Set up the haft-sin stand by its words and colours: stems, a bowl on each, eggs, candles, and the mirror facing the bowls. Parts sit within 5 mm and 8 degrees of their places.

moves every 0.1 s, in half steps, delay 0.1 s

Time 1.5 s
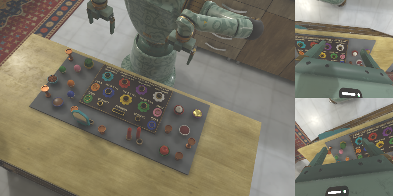C558 R466713475500600500587500451110e417662529 L556717438500600500587500451110e628672445

hold
B501500500
B503501502
R500500500 L500500500 B506503503
B509504505
B512505506
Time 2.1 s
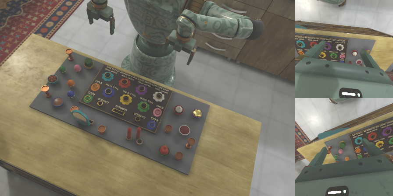C558 R466713473500600500587500451110e417662525 L557717436500600500587500451110e628672443

B514506508
B516508509
B519509510
B521510511
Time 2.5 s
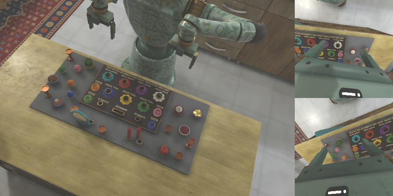C558 R468713464500600500588500453110e418662515 L559717430500600500588500453110e631672438

B522510512
B523510513
B523510513
B523511513
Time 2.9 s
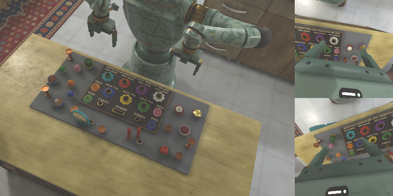C558 R470713451500600500590500456110e418662500 L563717420500600500590500456110e634672431

B523511512
B523510512
B522510512
B520509511
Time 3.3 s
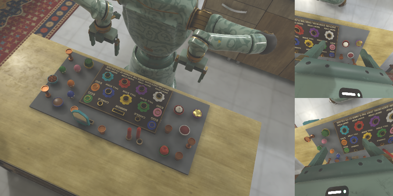C558 R473713438500600500591500460110e420662485 L567717410500600500592500460110e638672424

B519508510
L501498503 B516507509
B514507508
B512506506
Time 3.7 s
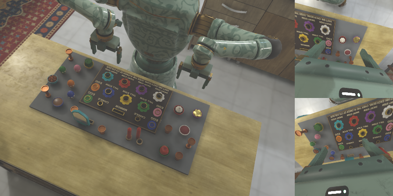C558 R476714429500600500592500462110e421662476 L570717403500600500593500462110e640672419

B509504505
B505502503
hold
hold
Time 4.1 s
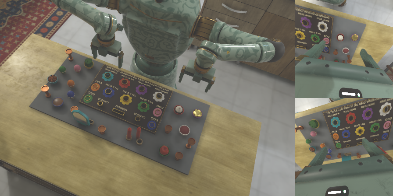C558 R478714423500600500593500463110e422662469 L572717399500600500593500464110e642672417

hold
hold
R497498501497526501460 L488498501497526501460e493510487
R495498502492554503460 L478496500492554503460e486516479
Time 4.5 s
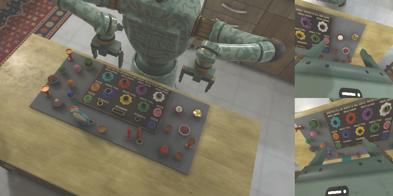C558 R478713423500600500593500463110e422662469 L572717399500600500593500464110e642672417

R493498501490570502460 L470494500490570502461e485506481
R494498503488576501480 L469494499488576501500e481502481
R492496503487582500500 L464494499487582500500e475502478
R492496503486588497500 L462494498485588499500e479502480
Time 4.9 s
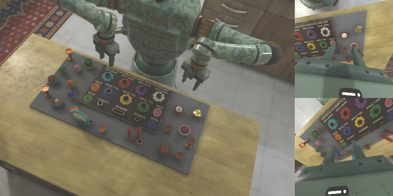C558 R476713424497600493561496421050e420663472 L566716399497600493561496421050e637674411

R490496502485592494500 L460494499484592496500e473498479
R492498503481596493500 L460494499481596493500
R492496503480598490500 L460494499480596490500
R490496502480598487500 L458492498480598487500
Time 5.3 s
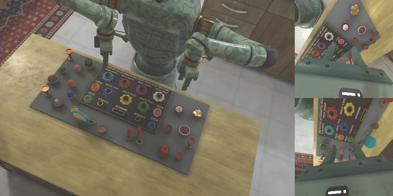C558 R474713424494598484499484401050e418664474 L557715399494598484498484401050e631674406

R490496502481598485500 L458492498478598486500
R490496502480598483500 L457492500479596484500
R492496503478596482500 L460492499478596482500
R492496503477594479500 L460494499477594479500
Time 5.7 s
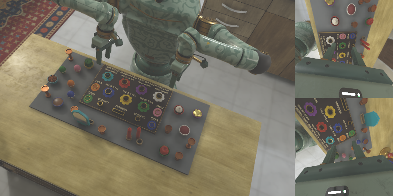C558 R472712424490596475433475430050e416666475 L548713399490596475433475430050e623676401

R492496503476590476500 L462494500475588478500
R492498503476586476500 L462492500475584478500
R492498503478578477500 L464492499478578477500
R493496501479574475500 L467494499478574477500
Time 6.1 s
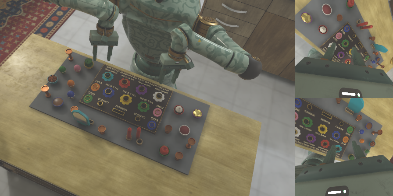C558 R470712424487593467404480482050e414669476 L541712398487593467404480482050e616678397

R493496501481568476500 L470494498480568478500
R495496502483558480500 L473494500482558479500e465520484
R496498503489536487500 L484496501489534487500
L495498502496512495500
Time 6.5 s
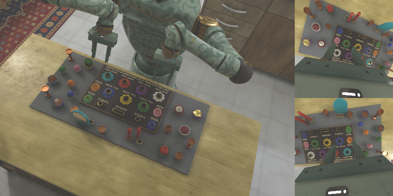C558 R469711424484591461405498532050e413671476 L534711398484591461405498532050e608681394

hold
L502500501
hold
hold
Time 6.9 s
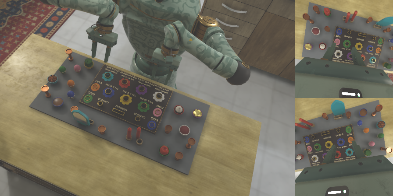C558 R468711424484590460407500537050e412672477 L534711398484590460407500538050e607682393

R502498501
hold
R501498503
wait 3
B500496500
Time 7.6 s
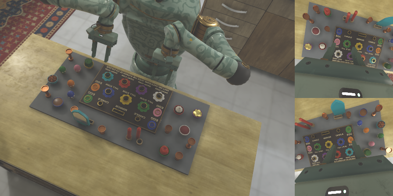C558 R469711424484590460407500537050e412672477 L534711398484590460407500537050e607682393

B500484500
B500469500
B500457500
B500455499
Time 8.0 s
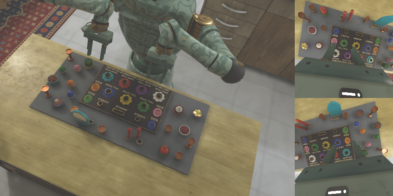C558 R458711429484590460407500537050e402672481 L523711402484590460407500537050e597682397

B500461500
B500475500
R507498499
hold
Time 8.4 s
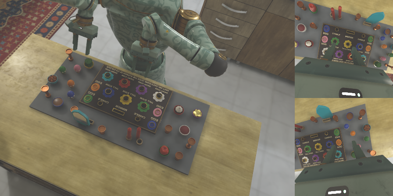C558 R447711433484590460407501537050e391672485 L512711407484590460407500537050e586682401

hold
hold
hold
hold
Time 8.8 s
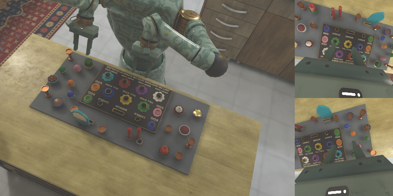C558 R448711433484590460407500537050e392672485 L513711406484590460407500538050e586682401

hold
R501496503 L501496503
R501482503e503488504 L500482504e511464513
R503464504e506472510 L502464505e518434525
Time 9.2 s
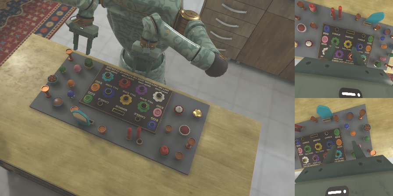C558 R448710433484590460407500537050e392671485 L513710406484590460407500537050e587679402

R503448506497500501500e508456515 L502446505497500501500e520420531
R502444505e509452518 L503444504e516424531
R500444500e508454515 L500446500e513430527
R499450497e509456514 L498450499e510438523
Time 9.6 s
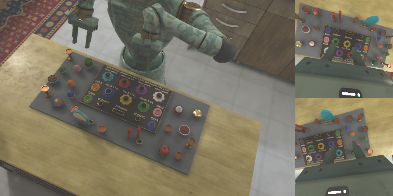C558 R448700434484590459407500537050e393663488 L513700407484590459407500537050e589667407

R499460497e507462513 L500458500e509450518
R498476499e504470509 L500474500e508462515
R498492499503500499500 L499492497503500499500e505480507
Le504494502
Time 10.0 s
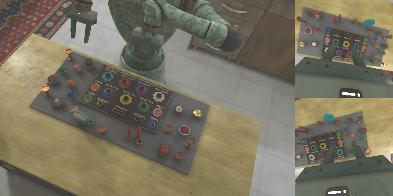C558 R448692433484590460407500537050e395655490 L513693407484590460407500537050e591655412

R501502498500500500500
hold
hold
R498500490 L511500492
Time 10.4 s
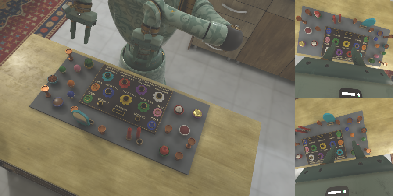C558 R448693433484590460407500537050e395655490 L513693406484590460407500537050e591655412

R494510472500498500500 L521510477
R493536453503496499500 L536538462505500498500
R491562443505494498500 L546564452511500497500
R489576435505492498500 L552580448514500494500
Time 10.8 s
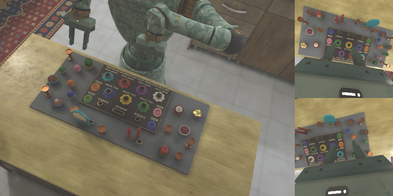C558 R446700424486591461406500535050e395660486 L519700399485592464407500537050e598663412

R488582433505490498500 L555584447515500492500
R489582431505488498500 L555584447517500493500
R490580432505486498500 L554582449518500491500
R490580432506486497500 L554582449518500491500
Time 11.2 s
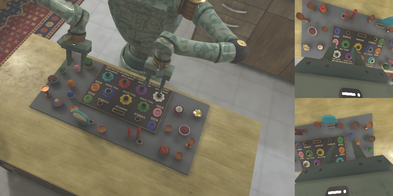C558 R444717409490593465404500527050e398670480 L530719388490597476407500538050e607676413

R489582434506488497500 L554582449518500491500
R489582434505488498500 L554580449520500492500
R489582434504488500500 L555582447518500491500
R489582435504488500500 L552582448515498492500
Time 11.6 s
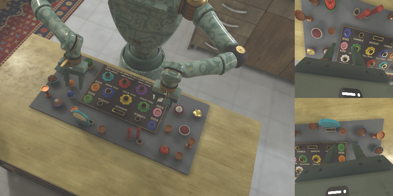C558 R442732397494595469402500519050e402678474 L540734378496599489407500538050e609682414

R489586443505490498500 L549580449514500494500
R494582459504492500500 L540574458511500497500
R498568478502494501500 L529564470506500497500
R498542490 L514540487
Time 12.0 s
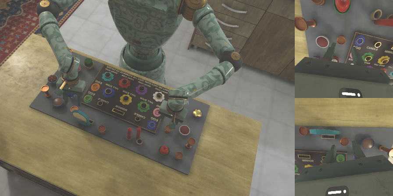C558 R440751386496596473401500512050e412689466 L550752367500600500407500538050e606692414

R499518497 L504516497
hold
hold
hold
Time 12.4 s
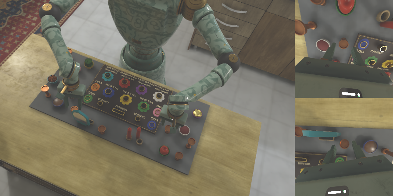C558 R440754385496596473401500512050e413691466 L551755367501600499407501538050e606693414

hold
L500498500
R500504500
R499516497
R497528496
R499534497501500498500
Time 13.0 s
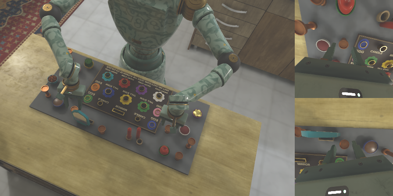C558 R439756385496596473401500512050e413693466 L551755366501600499407501538050e606693414

R499534497
R500528500
R501518503
hold
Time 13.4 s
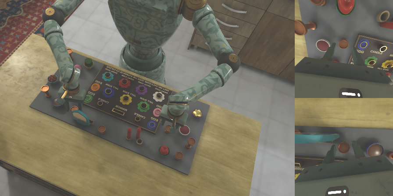C558 R439762384497596473401501512050e415696466 L551755366501600499407501538050e606693414

hold
R500498500
hold
R500498500500500500482
hold
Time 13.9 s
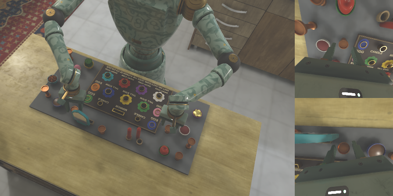C558 R439763384497596473401501512050e415697466 L551755366501600499407501538050e606693414

hold
hold
R501490503500500500497
R501476503
R509462514
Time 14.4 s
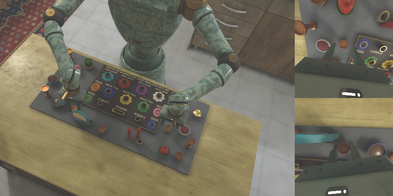C558 R439762384497596473401500512034e415695466 L551755366501600499407501538050e606693414

R520452535
R535456559
R547468579
R552484590
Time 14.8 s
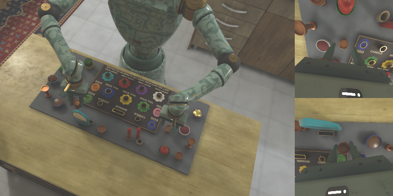C558 R444754393497596473401500512034e408691470 L551755366500600499407501538050e606693414

R555488594
R557488595
R557488595
R557490595
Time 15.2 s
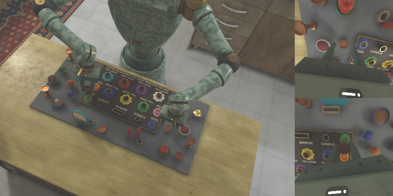C558 R455752410497596472401500512034e404689473 L551755366500600499407501538050e606693414

R558490596
R556490592
R552492590
R544500575
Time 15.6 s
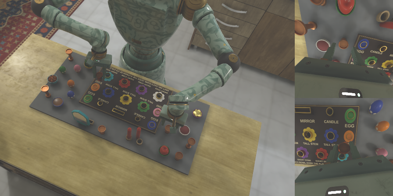C558 R466750429497596472401500512034e403689474 L551755366501600499407501538050e606693414

R531510552
R517516527
R507514513
R503506504
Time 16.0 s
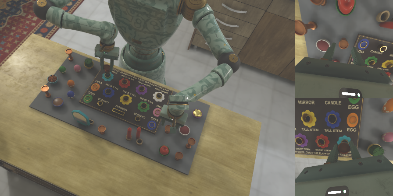C558 R473752440496596473401500512034e406691472 L551755366501600499407501538050e605693414

hold
R500498500
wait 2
R499506497 L501510503502500501500
R498514495 L502522501
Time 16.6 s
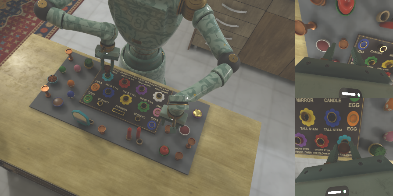C558 R473753440497596473401500512034e405691472 L551755366501600499407501538050e606693414

R499518497 L502534501
R500518500 L502536501
R501520503 L501532503
R499522502 L499522502500498500500
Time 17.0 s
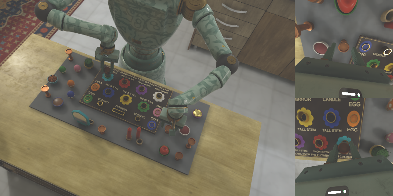C558 R473757439497596473401500512034e406694472 L551762366500600500407500538050e605696415

R500516500 L500512500
R500510500
hold
hold
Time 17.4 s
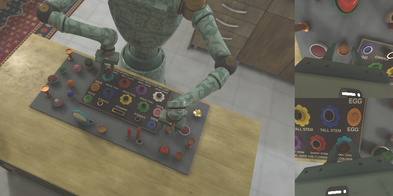C558 R473760439497596473401500512034e406696473 L551764366500600500407500537050e604697414

hold
hold
hold
L501498503
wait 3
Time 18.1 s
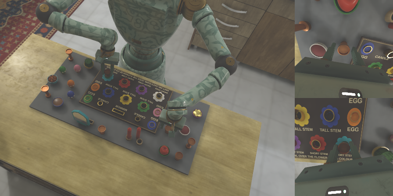C558 R473760439497596473401500512034e406696473 L551764367500600500407500537050e604697415

R499498502501500498515 L500498500500500500482
hold
R502500501500500500500
hold
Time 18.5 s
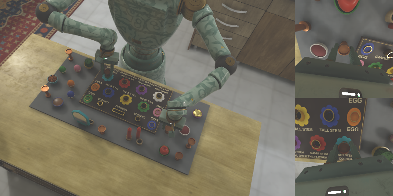C558 R473760439497596474401501512034e406696473 L551764366500600500407500537034e604697415

hold
R499498502
L499498502500500500497
hold
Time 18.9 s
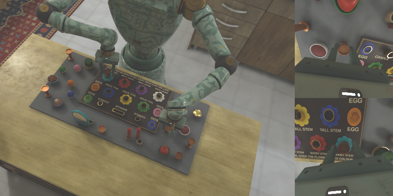C558 R473760439497596473401500512049e406696473 L551764366500600500407500537034e604697415

R502486501 L501492503
R502464501 L501480503
R489450503 L498470517
R469450508502502501500 L492468541
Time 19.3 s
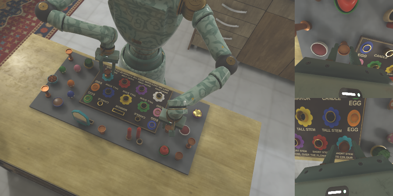C558 R472754440497596473401500512049e405692473 L551761368500600500407500537034e605696415

R440460516504506500500 L486468565e528478510
R413474524510510498500 L484472582e532478512
R395486533514514498500 L481476592
R389488539517516498500 L480478595
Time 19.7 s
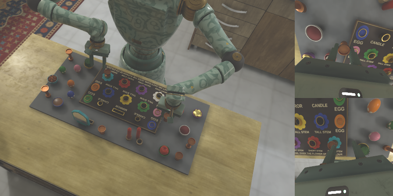C558 R459749443497598478402500517049e397688481 L548756381500600500407500537034e610692417

R392488547518516496500 L481478594
R395486554518518496500 L481480594
R401486561517518498500 L480482591
R407486566517516498500 L482484586
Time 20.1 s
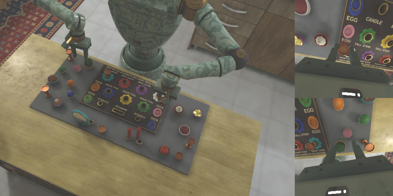C558 R436746454498600491404501529049e384685504 L544752400500600500407500537034e614690419

R421492565515512497500 L487492568
R442506555510508498500 L492504545
R465514541507506499500 L494514524
R486512518 L497512510
